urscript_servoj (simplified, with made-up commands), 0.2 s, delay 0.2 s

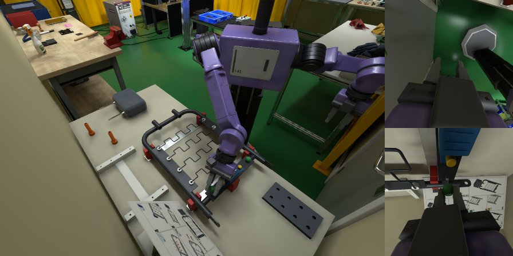R joints 116 -12 25 65 -55 -45 -85, 687 -48 124, 55 -15 -82, 27 96 0, 22. L joints 147 96 52 134 -29 -137 63, 340 351 251, 0 0 -100, -50 -87 0, 40. Torso joints 756. Base. Camera 979 -17 750, -65 -22 -73, -31 95 -2
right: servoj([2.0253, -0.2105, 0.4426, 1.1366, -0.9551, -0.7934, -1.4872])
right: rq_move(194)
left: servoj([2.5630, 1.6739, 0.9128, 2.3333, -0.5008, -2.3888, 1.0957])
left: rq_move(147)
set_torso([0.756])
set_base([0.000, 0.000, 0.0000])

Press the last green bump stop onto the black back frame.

right: servoj([1.9650, -0.2300, 0.4099, 1.1016, -0.9792, -0.7613, -1.4744])
right: rq_move(255)
left: servoj([2.5630, 1.6720, 0.9116, 2.3321, -0.5024, -2.3863, 1.0940])
set_base([0.000, 0.000, -0.0001])
